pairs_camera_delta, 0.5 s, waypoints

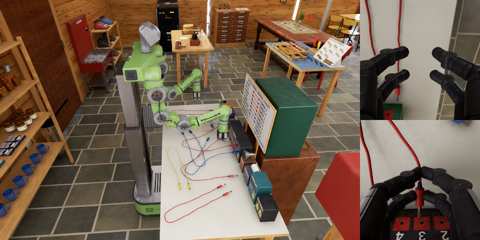R 310 143 1645, -1 82 57, -4 -57 82, 0, tips 18 -2 146, 18 7 147, -18 10 145, -18 -12 145. L 153 -197 2040, 2 82 57, -5 -57 82, 30, tips 18 23 147, 18 -23 147, -18 -23 147, -18 23 147. Base. Camera 1918, -3 -82 -57

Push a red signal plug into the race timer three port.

R: position x=+15 y=+1 z=+3 rotation rx=+0.1 ry=-2.2 rz=-1.9 thumb thumb_x=+0 thumb_y=+35 thumb_z=-26 index index_x=+0 index_y=-48 index_z=-42 middle middle_x=+0 middle_y=-44 middle_z=-34 ring ring_x=+0 ring_y=+45 ring_z=-34 | L: position x=+0 y=+0 z=+0 grip=+1 thumb thumb_x=+0 thumb_y=+0 thumb_z=+1 index index_x=+0 index_y=+0 index_z=+0 middle middle_x=+0 middle_y=+0 middle_z=+0 ring ring_x=+0 ring_y=+0 ring_z=+0
